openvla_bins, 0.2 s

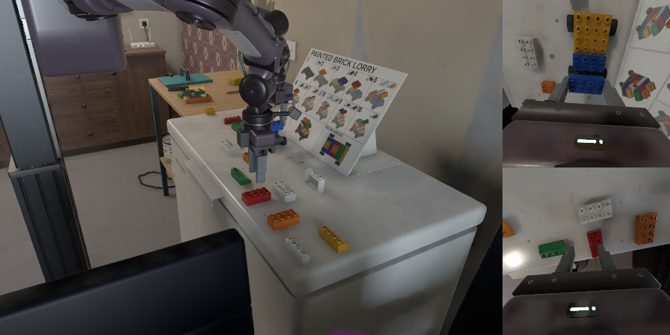R 13 12 871, -1 88 47, 31 45 -84, 44. L 64 -136 1117, -1 89 47, 90 -19 39, 62. Base. Camera 475, 0 -89 -46

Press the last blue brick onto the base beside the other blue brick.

127 144 119 127 110 119 103 130 134 130 128 128 128 120 128 128 128
